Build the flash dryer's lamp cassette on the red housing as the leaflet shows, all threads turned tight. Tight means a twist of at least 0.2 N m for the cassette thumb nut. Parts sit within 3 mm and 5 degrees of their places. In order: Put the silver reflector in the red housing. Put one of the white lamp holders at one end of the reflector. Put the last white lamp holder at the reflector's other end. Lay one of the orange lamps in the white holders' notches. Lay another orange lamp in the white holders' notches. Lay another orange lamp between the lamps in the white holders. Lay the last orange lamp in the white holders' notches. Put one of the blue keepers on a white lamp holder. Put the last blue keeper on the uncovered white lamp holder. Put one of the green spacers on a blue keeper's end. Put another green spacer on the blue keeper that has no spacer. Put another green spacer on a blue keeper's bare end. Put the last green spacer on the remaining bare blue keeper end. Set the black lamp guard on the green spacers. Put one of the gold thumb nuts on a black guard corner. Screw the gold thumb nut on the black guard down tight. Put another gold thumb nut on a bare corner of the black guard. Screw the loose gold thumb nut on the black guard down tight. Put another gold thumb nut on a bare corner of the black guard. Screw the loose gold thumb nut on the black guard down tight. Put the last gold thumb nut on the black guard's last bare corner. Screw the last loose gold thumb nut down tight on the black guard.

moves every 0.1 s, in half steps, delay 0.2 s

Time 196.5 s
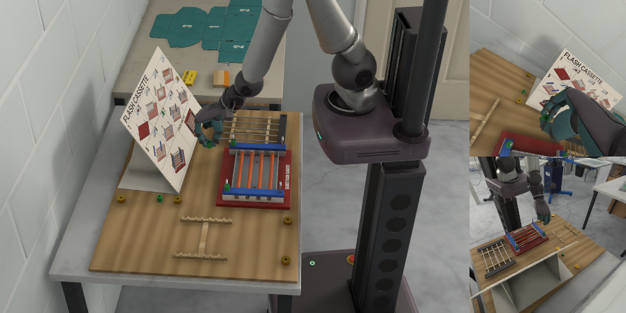C539 R485784610501600500404501527006t516536624i524558625m505556625r489543556l478541551e537650592

R576482572499460498500t499518493m500491496
R575486575500460500500
R571490578499460502500
R572494580499460502500e549498573
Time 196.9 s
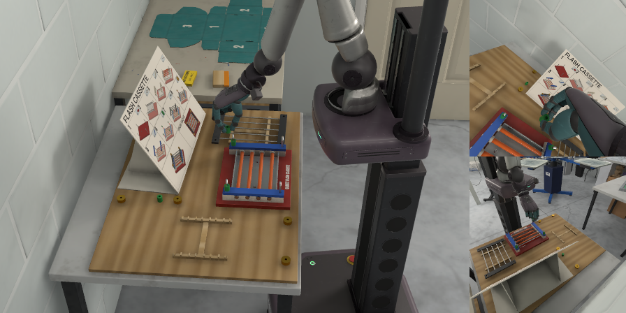C539 R498780622502600500400502504006t515536624i524558625m505556625r489543556l478541551e547644614

R573498584500458500500
R578504586500456500500
R582512587500454500500
R583524583500452500500
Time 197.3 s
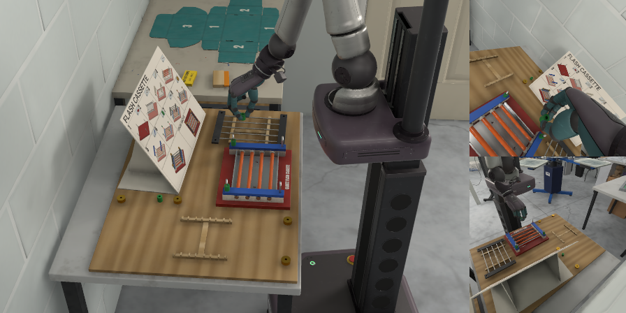C539 R509779635500600500402500480006t515536624i524558625m506556625r489543556l478541551e556644628

R582536571499452498500
R576548556498452499500
R569560541498452499500
R564570528500452500500
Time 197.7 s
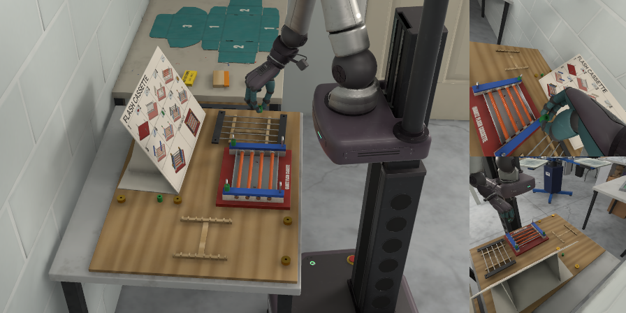C539 R522783648499600500411500455006t515536624i524558625m506556625r489543556l478541551e557647639

R558578515500452500500
R553582504502454499500
R546582495502458499500e477570575
R537570492502468499500e484562561
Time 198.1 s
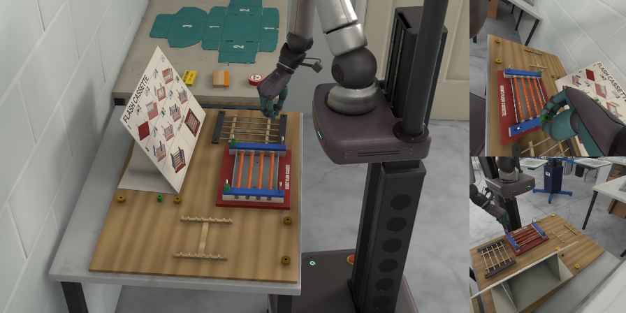C539 R533795653499600499427499432006t515536624i524558625m506556625r489543556l478541551e552657654

R526552491500476500500e489548544
R517530493
hold
hold
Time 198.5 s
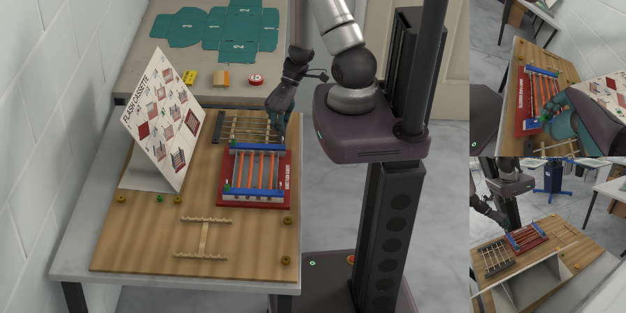C539 R539806652500600500440500420006t515536624i524558625m506556625r489543556l478541551e549667665

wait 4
R501500496
hold
hold
hold
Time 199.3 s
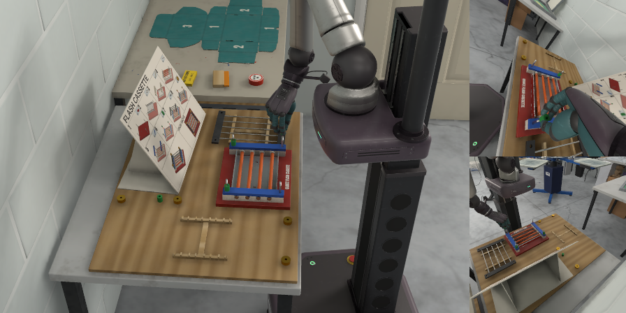C539 R539807652500600500441500419006t515536624i524558625m506556625r489543556l478541551e549669666

R500500500
R500502500
R500504500497500505500
R500506500
R500510500
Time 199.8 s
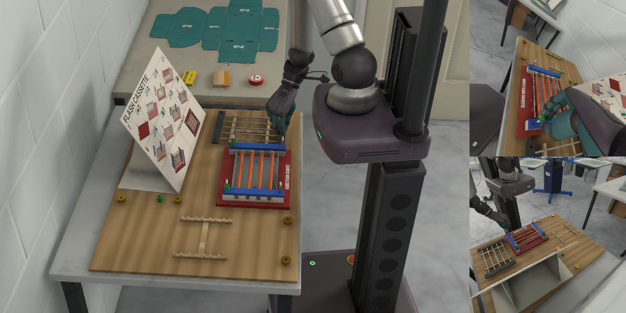C539 R539808652500600500441500419006t515536624i524558625m506556625r489543556l478541551e548669667

R502512499
R502514499
R502514499
R500514500t499517494i498489496
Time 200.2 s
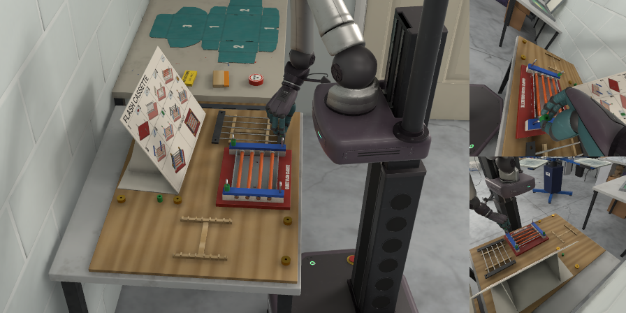C539 R539810652498600498441497419006t515536624i524558625m506556625r489543556l478541551e549671669

R500514500
R499514498
R501514498
R501514498
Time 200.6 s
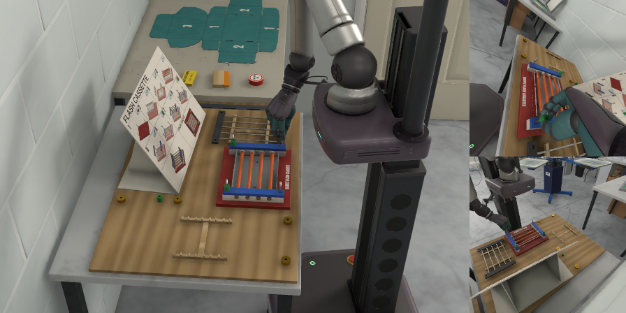C539 R539812652498600498441497419006t514536624i524557625m506556625r489543556l478541551e549674670

R502514499
R502514499
R502514499
R502514499
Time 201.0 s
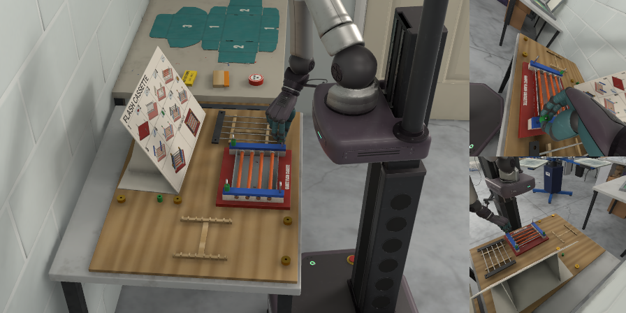C539 R539815652498600498441497419006t514536624i524556625m506556625r489543556l478541551e548676672

R502514499t501518493
R500514500
R500514500
R499514498
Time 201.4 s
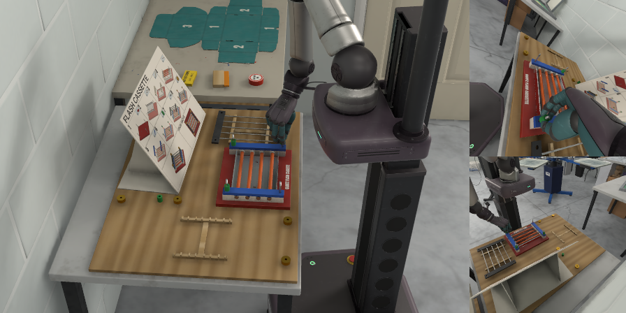C539 R539817652498600498441497419006t514536624i524556625m506556625r489543556l478541551e548678674

R501512498
R501510498
R502506499
hold
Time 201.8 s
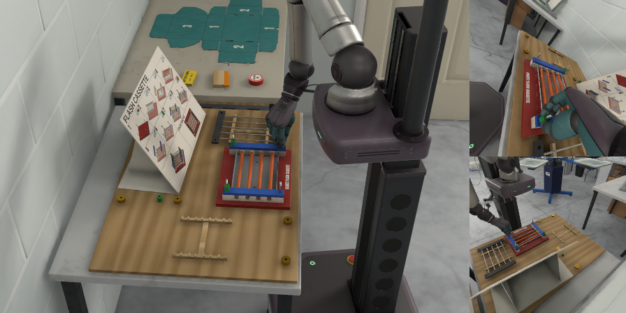C539 R539819652498600498441497419006t514536624i524556625m506556626r489543556l478541551e548681675

hold
hold
Rt501512496i498493498m500494497
Rt500503499i500498499m500498499
Rt500498500i500501500m500501500
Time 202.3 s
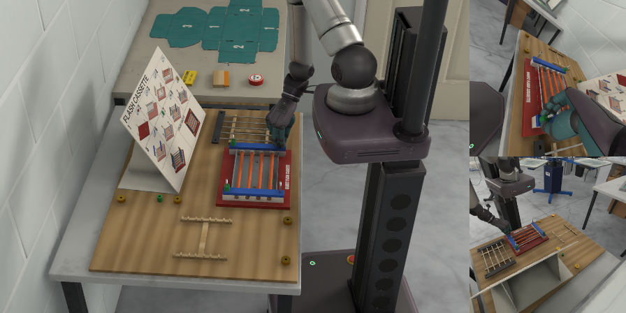C539 R539820652498600498441497419006t514536624i524556625m506556626r489543556l478541551e548682676

Rt500497500i500503500m500503500
Rt500494500i500506500m500508500r500500501l500500501
Rt501492500i500509500m500510500r500498503l500499504
Rt501495500i500507500m500507500r501497504l500499503
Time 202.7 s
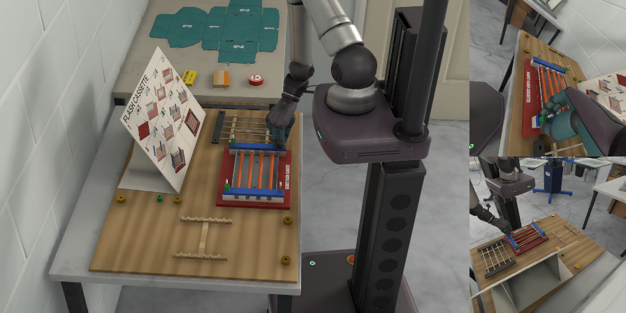C539 R539820652498600498441497419010t514534624i524559625m506558626r489543556l478541551e548682676

Ri500503500m501502500r500498507l501498505
R499494498l501500503
R499478498r500500504l500501503
R499456498r500500502l500500502e508458475
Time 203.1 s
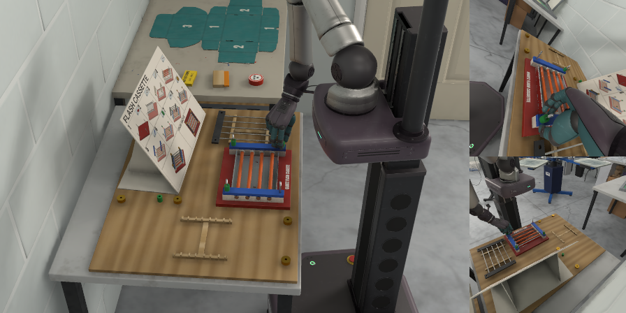C539 R539820652498600499441497419025t515527624i524567625m506567626r490540561l478540555e548682676

R499434496r500500502e509438458
R490426488e506430446
R474434474500498500500l501500501
R459452464500494500500l501500501
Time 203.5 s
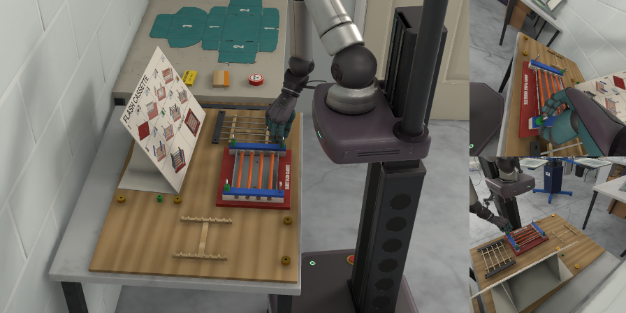C539 R539814652498600499441497419025t515527624i524567625m507566626r490540565l478540558e548676672

R454468461500480500500
R457480464500466500500l500499501
R459486464500458500500
R456490462500454500500
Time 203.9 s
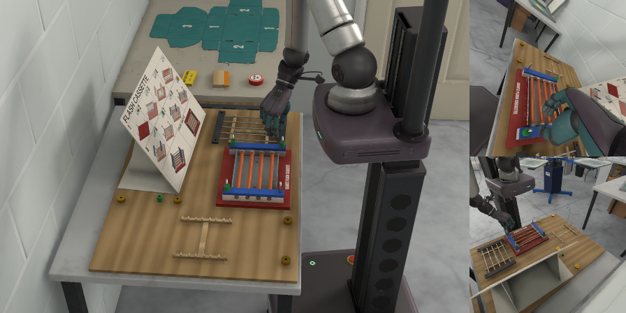C539 R533805647498600499445498417025t515527624i524567625m507566626r490540566l479540559e546667663

R454490461500452500500
R451490458500452500500
R446492455500452500500e454500455
R443492451500452500500
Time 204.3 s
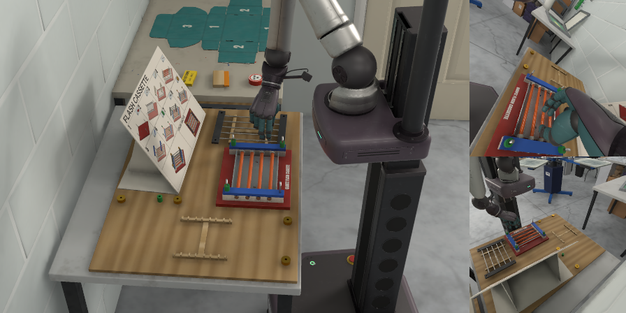C539 R526803641498600498468498405025t515527624i524567625m507566626r490540566l478539560e538666656

R440492448500452500500
R437492447500454500500
R437494445500454500500
R437494445500454500500
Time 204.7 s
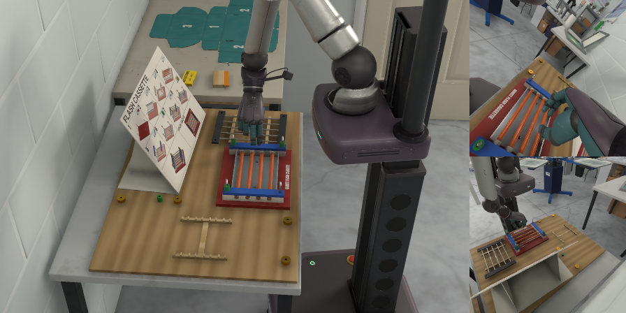C539 R516802633499600498495498400025t515527624i524567625m507566626r490540566l478539560e530666647

R437494445500452500500
R437492445500452500500
R435492445502452501500e455514427
R435492445502452501500e451518412
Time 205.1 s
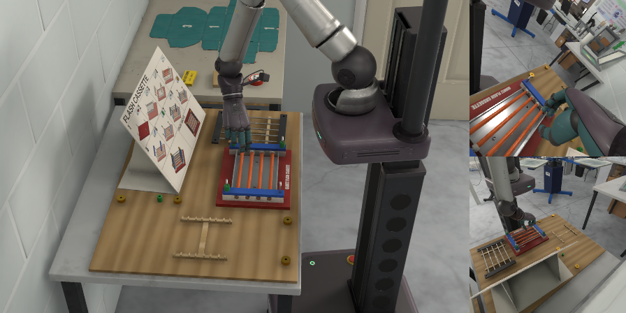C539 R505801624500600498522498403025t515527624i524567625m507566626r490540566l478539560e522667638

R437494445500452500500e449522400
R437494445500452500500e455526398
R435492445500454500500e461530403
R437492447501454502500e466532401
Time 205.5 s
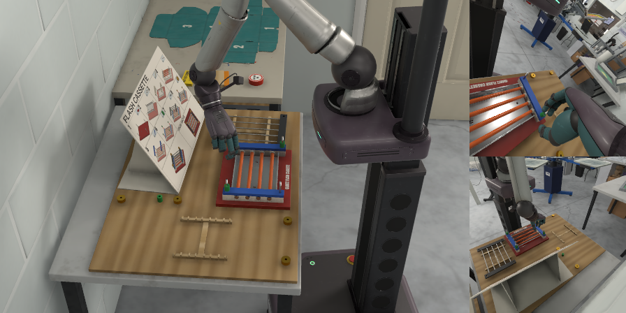C539 R494800615500600498549498413025t515527624i524567625m507566626r490540566l478539560e514670624

R437492447501452502500e470536400
R438494449501452502500e474542399
R439494451500452500500e478544406
R442494454500452500500e481546416
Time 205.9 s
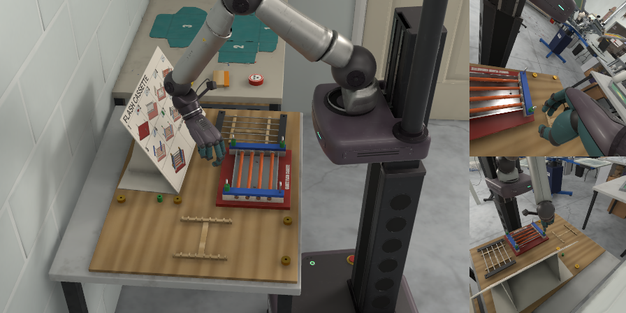C539 R483799606500600499571499429025t515527624i524567625m507566626r490540566l478539560e508675608

R445494457502452499500e485546423
R448494463502452501500e488546428
R449494466501452502500e491548432
R450494468501454502500e493550438
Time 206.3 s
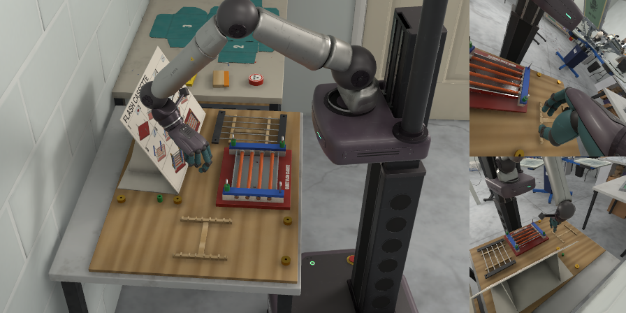C539 R473798598501600499587499451025t515527624i524567625m507566626r490540566l478539560e504683593

R448494471500460500500e491556444
R441494473500462500500e489564451
R428492479501462502500e482572466
R417496486501458502500e477588477
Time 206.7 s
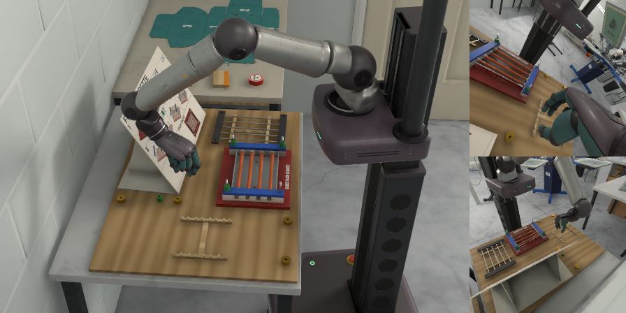C539 R464797592501600500597499476025t515527624i524567625m507566626r490540566l478539560e503691582

R418510498501456502500e475596492
R432530509500456500500e476608496
R449558512500466500500e481610505
R464580512501476502500
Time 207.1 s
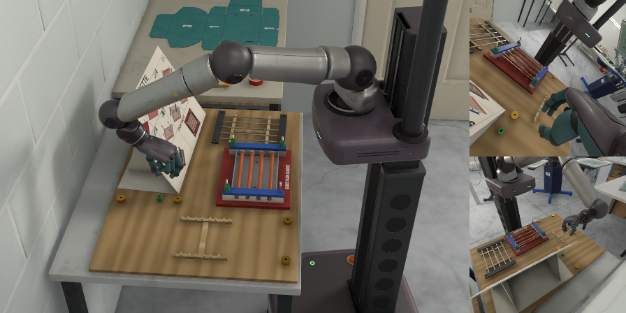C539 R451796589500600500600500500025t515527624i524567625m507566626r490540566l478539560e500704578

R477592508499488502500
R488592508
R495578504
R499560502
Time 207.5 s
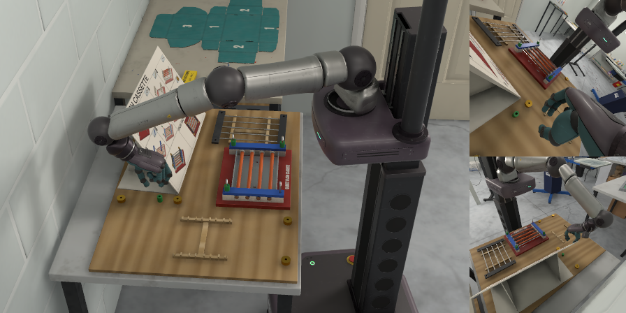C539 R443808591501600500599499516025t515527624i524567625m507566626r490540566l478539560e496722579

R501534502
hold
hold
hold
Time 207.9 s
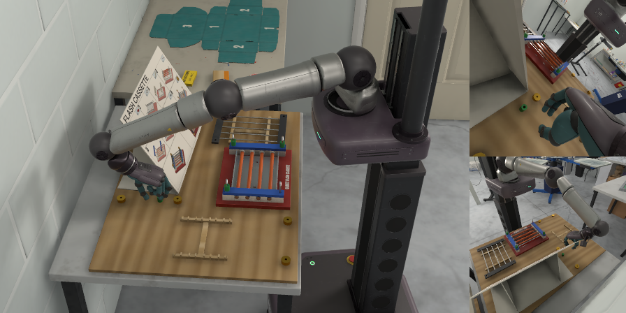C539 R442819591500600500599500516025t515527624i524567625m507566626r490540566l478539560e495732583

hold
hold
hold
R504498505
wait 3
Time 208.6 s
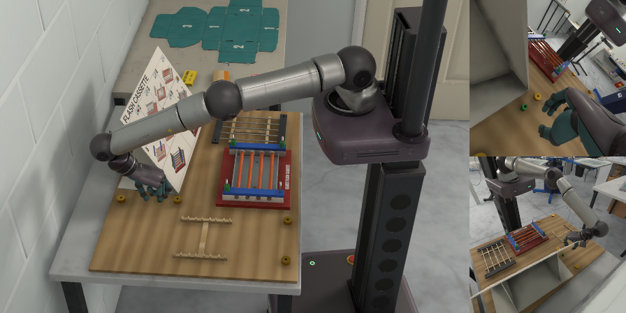C539 R442820591500600500599500516025t515527624i524567625m507566626r490540566l478539560e495733583

R506506515
R508512529
R510520545
R510524551
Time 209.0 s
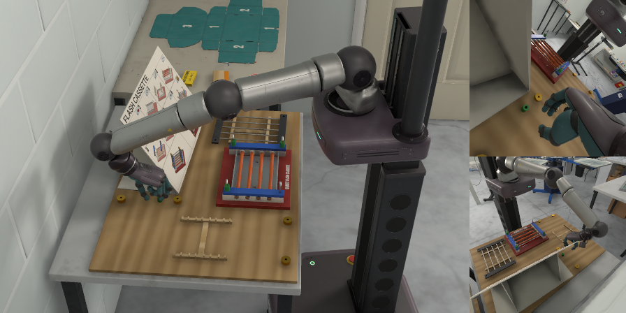C539 R442821593500600500599500516025t515527624i524567625m507566626r490540566l478539560e495732583

R510526549
R508526543
R506524529
R505524517
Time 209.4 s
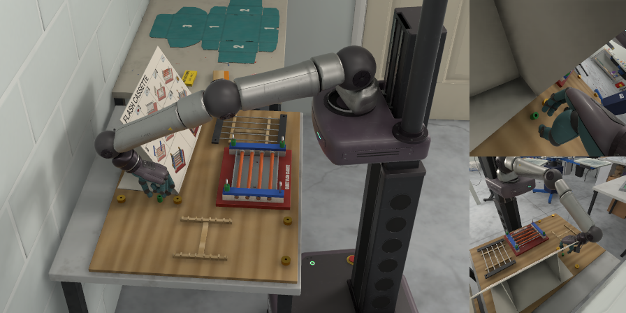C539 R444825600500600500599500516025t515527624i524567625m507566626r490540566l478539560e495733586

R504526507
R503528503
R502520501
hold
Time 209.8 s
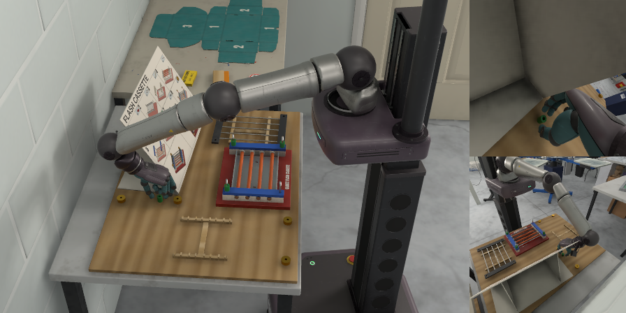C539 R444829603500600500599500516025t515527624i524567625m507566626r490540566l478539560e495736588

hold
hold
Rt500504500i500495500m500494499
hold
Rt500504500i499495500m500495500
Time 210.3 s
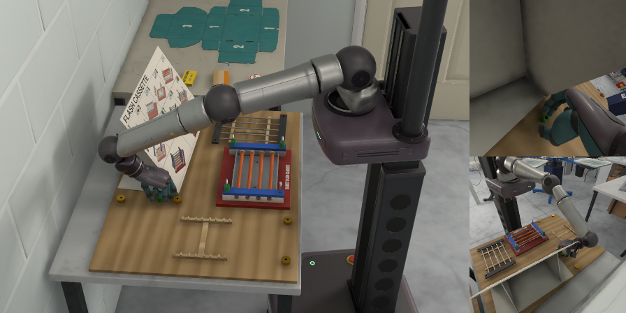C539 R444831603500600500599500516024t515527624i524566625m507566626r490540566l478539560e495739589

Rt500503500i499495500m500496500
Rt500503500i500495500m500496500
Rt500503500i500495500m500495500
Rt500499500i500494500m500495500
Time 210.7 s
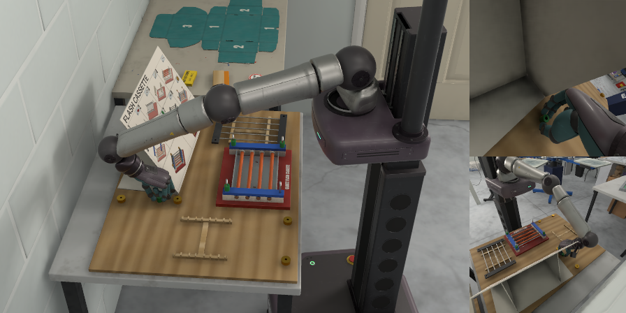C539 R444831603500600500599500516013t515532624i523560626m507559625r490540566l478539560e495739589

Rt500503499i500498499m500499499
Rt501512497i499496498m499497498r500500498l501501498
Rt502520493i498494497m499495496r500500497l501500497
Rt502520493i498492497m499492496l501500497
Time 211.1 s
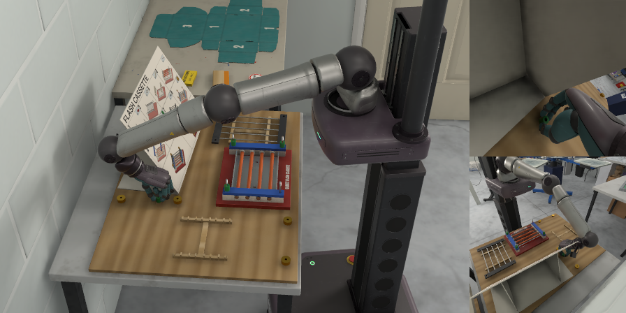C539 R444831603500600500599500516010t515532624i524556625m507556625r490540566l478539560e495739589

Ri498490497m500491496r500500497l501500497
R502496501t501514496i498491497m500492497r500500497
R502484501t500511497i498492497m500493497r500500497l500500498
R502472499i498493497r500500497l500500498
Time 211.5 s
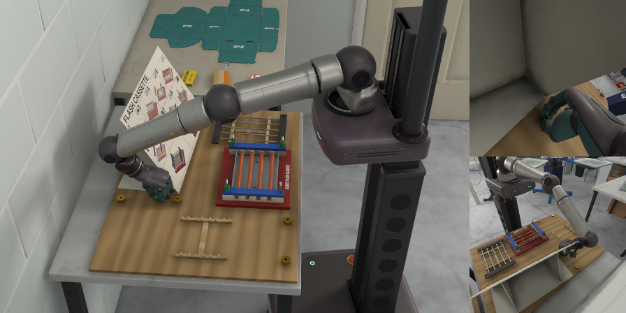C539 R444831603500600500599500516006t516536623i524556626m506557625r490540562l479539556e495739589

R499460488l500500498
R496458472i499494498r500501497l500501498
R493458454
R493464444
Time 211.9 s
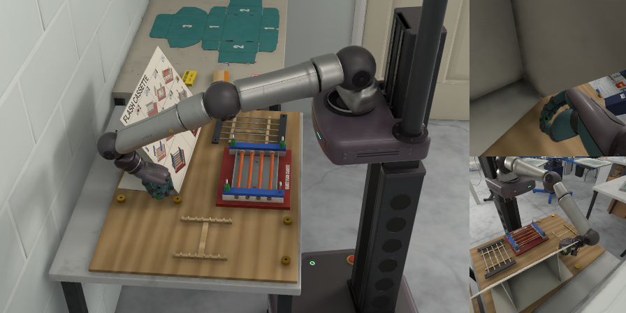C539 R444827602500600500599500516007t515534624i523556625m506556625r490540559l479539553e495736587

R494470448r500501499l500501499
R495474458
R503468474t500513495r500501499l500501499
R515460486
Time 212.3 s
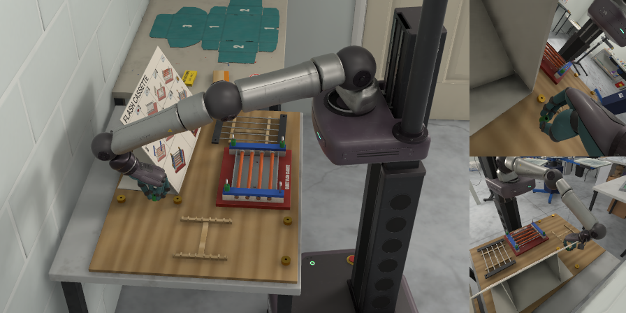C539 R442821593500600500599500516007t515534624i524556625m506556625r490541557l478541552e495734584

R542458488t500514495i498493497r500501499
R572460484m499493497
R602466486t501515495i498492497r499501499
R625474492t501517494m499492496
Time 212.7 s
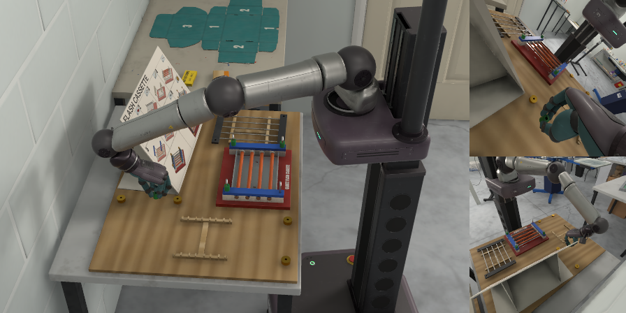C539 R445816590500600500599500516007t515535624i524556625m506556625r490542556l478542551e496727579

R635480502501510498500t501518494i498491497m500491496
R640484511501520498500i498490496
R640484517501528498500t501517494
R640486519499530498500e545434467
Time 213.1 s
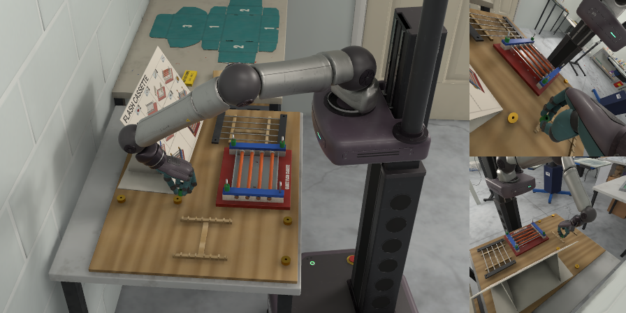C539 R465811588500600500599501514006t515535624i523556625m506556625r489543556l478542551e505709564

R639484522499530498500e543438474
R639484522499528498500e540442481
R637484524502528499500e537444490
R637486524501528498500
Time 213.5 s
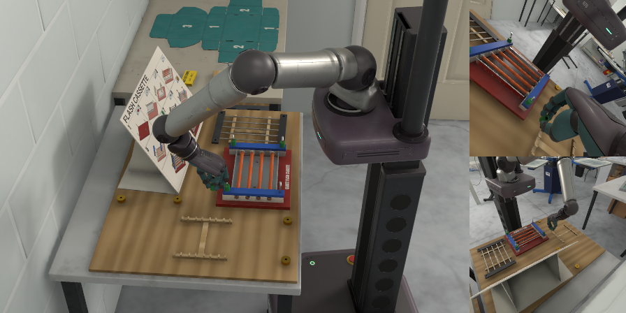C539 R488809591500600500600500497006t515535624i524556625m506556625r489543556l478542551e513696558

R637486524499530498500
R637488522499532498500
R631490522500530500500
R620494521500526500500
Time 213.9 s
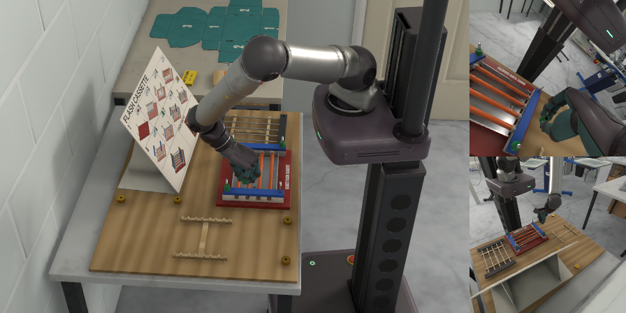C539 R511807595500600500598500480006t515535624i524556625m506556625r489543556l478542551e518687557

R596502517500520500500
R570508514
R542508509499506498500
hold
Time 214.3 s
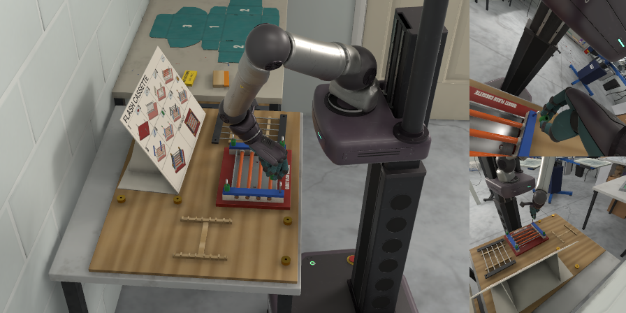C539 R529806598499600500594500466006t515535624i524556625m506556625r489543556l478542551e520682559

hold
hold
R502500501
hold
hold
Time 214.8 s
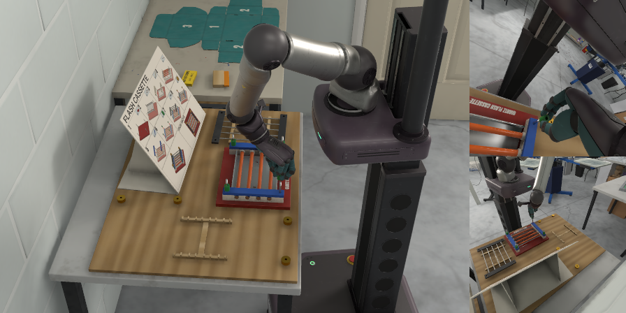C539 R533807598500600500594500465006t515535624i524556625m506556625r489543556l478542551e519682560

hold
R501500502
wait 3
R502500499
R502502499499500498500
R502504499499500496500
R502504499496500495500
hold
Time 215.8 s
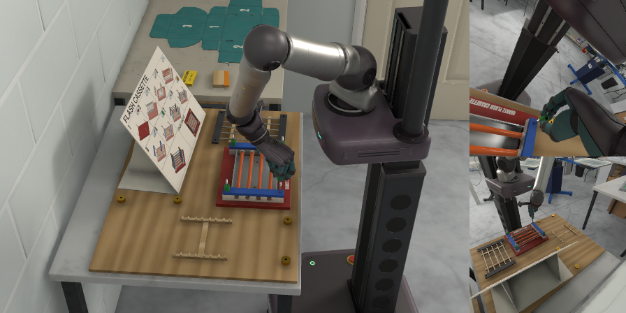C539 R533808598501600500594499465006t515535624i524556625m506556625r489543556l478542551e519682560

R502504501
R502506501
R502510501
R501512502t500517494i498491497m499490495
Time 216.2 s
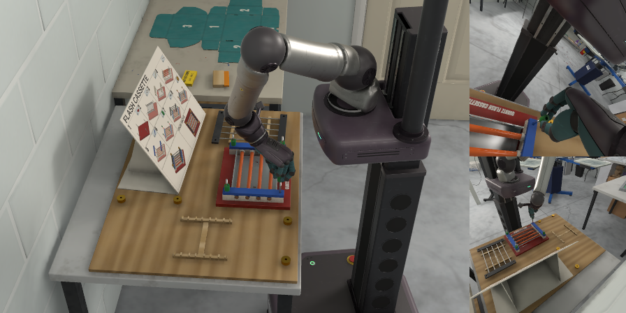C539 R533809598503600498594496465006t515535624i524556625m506556625r489543556l478542551e518684560

R501514502
R501514502
R501514502500500500500
R501514502
